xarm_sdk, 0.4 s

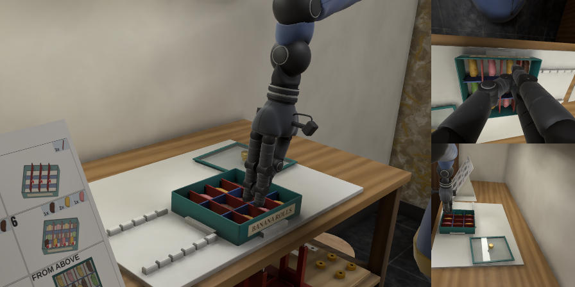R 551 -67 94, 0 17 -98, 1 98 17, 0, tips 0 22 173, 15 27 191, -15 25 191. Base. Camera -30 718 533, 63 -69 -34, -72 -69 5
arm.set_servo_cartesian([551.2, -67.4, 93.6, 170.0, -0.1, 179.3])
arm.set_gripper_position(0)
arm.move_thumb(0.0, 22.2, 172.8)
arm.move_index(15.2, 26.9, 191.5)
arm.move_middle(-15.2, 25.2, 191.5)
base.move(0.0, 0.0, 0.0)

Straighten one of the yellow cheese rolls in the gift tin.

arm.set_servo_cartesian([552.9, -58.7, 71.3, 169.9, -9.3, 179.7])
arm.move_thumb(0.0, 44.7, 153.0)
arm.move_index(15.2, 20.2, 190.6)
arm.move_middle(-15.2, 16.3, 190.5)
